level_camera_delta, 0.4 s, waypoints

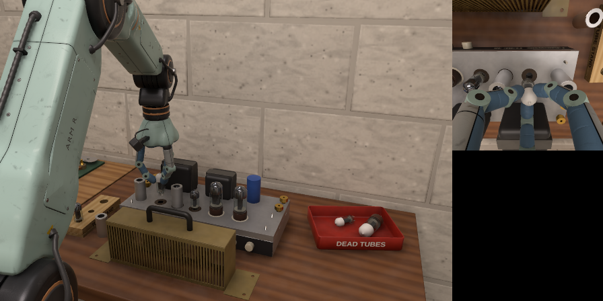R -155 403 850, 0 100 1, -63 -1 77, 13, tips 0 -13 145, 14 8 146, -13 7 146. Base. Camera 1408, 0 37 93, 100 0 0

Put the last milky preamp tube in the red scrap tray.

R556437491500500500505t500522486i467481474m532484475
